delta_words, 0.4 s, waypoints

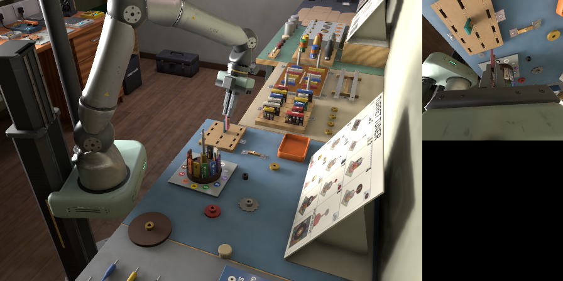R 49 570 988, -22 93 -30, 79 -1 -61, 5. Base. Camera 703, 0 57 82, 100 1 0

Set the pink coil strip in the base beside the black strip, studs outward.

R left 52 up 45 near 69 cw 27 close 5 B500500500
